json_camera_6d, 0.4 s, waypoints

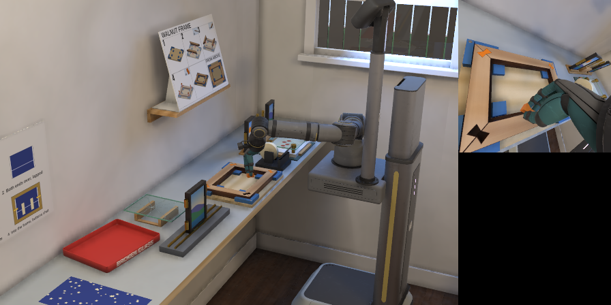R 80 79 2572, 5 99 16, -28 -14 95, 7, tips 13 28 104, 18 47 105, 3 48 105. Base. Camera 1102, 0 -93 -37
{"arm": {"position": [0.080, 0.079, 2.572], "rotation": [-0.960, 0.090, -0.266, -0.276, -0.139, 0.951], "gripper": 0.007, "thumb": [0.013, 0.028, 0.104], "index": [0.018, 0.047, 0.105], "middle": [0.003, 0.048, 0.105]}, "base": [0.000, 0.000, 0.000]}

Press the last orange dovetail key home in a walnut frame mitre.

{"arm": {"position": [0.066, 0.129, 2.517], "rotation": [-0.940, 0.111, -0.322, -0.334, -0.121, 0.935], "gripper": 0.000, "thumb": [0.014, 0.036, 0.102], "index": [0.018, 0.041, 0.103], "middle": [0.004, 0.045, 0.104]}, "base": [0.000, 0.000, 0.000]}
